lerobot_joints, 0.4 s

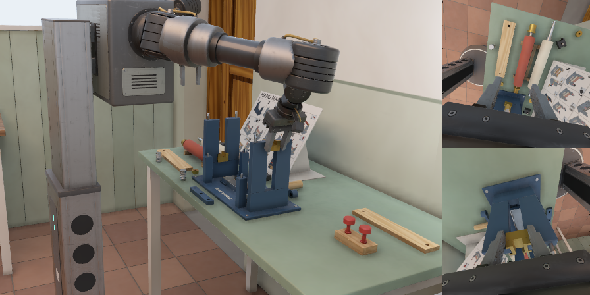R joints 76 62 -82 125 -68 2 63, 411 -271 213, 2 41 -91, -100 2 -1, 42. L joints 124 49 -121 129 -74 14 74, 418 332 320, 0 0 -100, 100 -3 0, 54. Torso joints 839. Base. Camera -384 -1375 582, 47 84 -27, 88 -48 3
{"right_j1.pos": 76.0, "right_j2.pos": 62.1, "right_j3.pos": -82.4, "right_j4.pos": 125.4, "right_j5.pos": -67.7, "right_j6.pos": 2.3, "right_j7.pos": 62.9, "right_grip.pos": 38, "left_j1.pos": 123.9, "left_j2.pos": 49.5, "left_j3.pos": -120.8, "left_j4.pos": 128.9, "left_j5.pos": -73.5, "left_j6.pos": 14.2, "left_j7.pos": 73.6, "left_grip.pos": 49, "t1.pos": 839.2, "forward.pos": 0.0, "left.pos": 0.0, "turn_left.pos": 0.0}

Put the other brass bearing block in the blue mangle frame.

{"right_j1.pos": 67.3, "right_j2.pos": 60.6, "right_j3.pos": -85.4, "right_j4.pos": 119.2, "right_j5.pos": -61.0, "right_j6.pos": -3.9, "right_j7.pos": 54.3, "right_grip.pos": 26, "left_j1.pos": 123.8, "left_j2.pos": 49.5, "left_j3.pos": -120.8, "left_j4.pos": 129.0, "left_j5.pos": -73.5, "left_j6.pos": 14.1, "left_j7.pos": 73.7, "left_grip.pos": 49, "t1.pos": 839.6, "forward.pos": -0.1, "left.pos": 0.0, "turn_left.pos": 0.0}
